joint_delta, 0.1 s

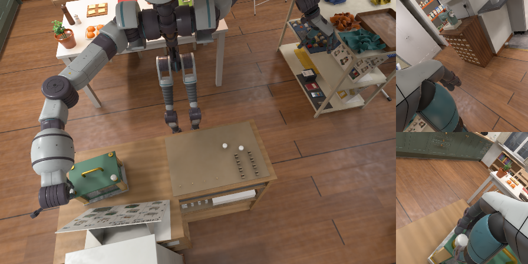R joints 109 40 -99 48 81 -115 156, 793 -540 186, 0 0 -100, -86 -50 0, 21, tips 20 35 153, 34 76 155, 9 78 154. L joints 88 136 -63 128 74 -72 69, 267 740 409, 0 1 -100, -38 -92 -1, 119, tips 22 14 152, 30 -130 154, 6 -130 154. Torso joints 489. Base. Camera 1173 58 1210, -52 3 -86, 12 99 -4

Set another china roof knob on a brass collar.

R521534465595457544407501t500500500i500501500m500501500 L500501499500500500500500 B500500500
